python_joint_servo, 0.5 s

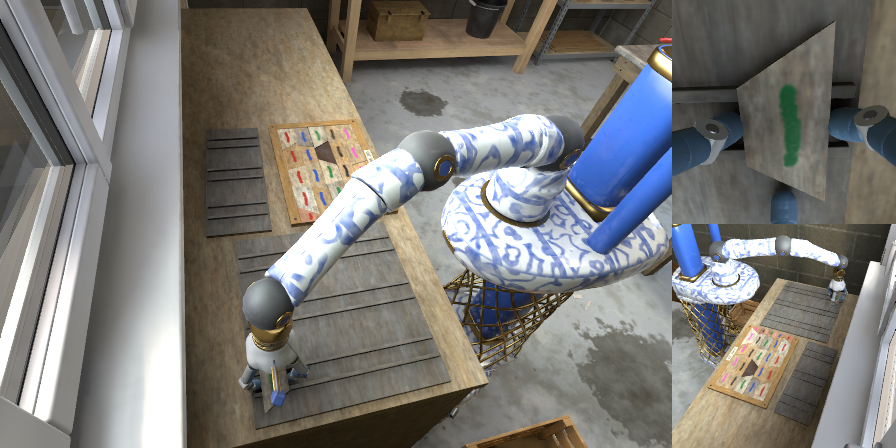R joints -10 75 25 46 -27 63 62, 657 211 15, 0 1 -100, 85 -53 0, 61, tips 0 -36 147, 34 18 146, -36 20 147. Torso joints 579. Base. Camera 683 496 781, -24 -61 -76, -96 25 10
arm.servo_j([-0.172, 1.310, 0.436, 0.807, -0.469, 1.097, 1.083])
arm.gripper.move(0.061)
arm.move_thumb(0.000, -0.036, 0.147)
arm.move_index(0.034, 0.018, 0.146)
arm.move_middle(-0.036, 0.020, 0.147)
torso.move(0.579)
base.move(0.000, 0.000, 0.000)

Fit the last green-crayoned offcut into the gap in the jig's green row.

arm.servo_j([-0.168, 1.279, 0.441, 0.810, -0.456, 1.131, 1.075])
arm.gripper.move(0.058)
arm.move_thumb(0.000, -0.034, 0.147)
arm.move_index(0.033, 0.016, 0.146)
